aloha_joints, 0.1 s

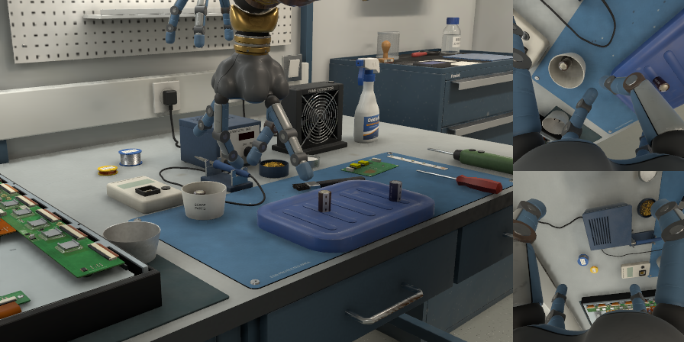R joints 52 90 -81 89 90 -99 -44, 746 -360 1091, 0 0 -100, 17 99 0, 195, tips 0 -110 179, 109 0 179, 0 109 179, -109 0 179. L joints 33 80 -96 107 75 -82 121, 641 36 910, 7 -6 -100, -71 -70 -1, 11, tips 0 15 179, 140 0 163, 0 -16 179, -146 0 157. Torso joints 329. Camera 544 1024 1168, 8 -96 -27, -100 -8 -1
[0.569, 1.397, -1.684, 1.874, 1.310, -1.436, 2.104, 0.06, 0.000, 0.015, 0.179, 0.140, 0.000, 0.163, 0.000, -0.016, 0.179, -0.146, 0.000, 0.157, 0.907, 1.573, -1.418, 1.545, 1.567, -1.725, -0.762, 1.00, 0.000, -0.110, 0.179, 0.109, 0.000, 0.179, 0.000, 0.109, 0.179, -0.109, 0.000, 0.179, 0.329]

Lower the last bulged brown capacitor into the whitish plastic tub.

[0.616, 1.391, -1.707, 2.002, 1.291, -1.453, 2.187, 0.06, 0.000, 0.016, 0.179, 0.146, 0.000, 0.158, 0.000, -0.016, 0.179, -0.146, 0.000, 0.157, 0.906, 1.573, -1.419, 1.544, 1.566, -1.724, -0.763, 1.00, 0.000, -0.110, 0.179, 0.109, 0.000, 0.179, 0.000, 0.109, 0.179, -0.109, 0.000, 0.179, 0.330]
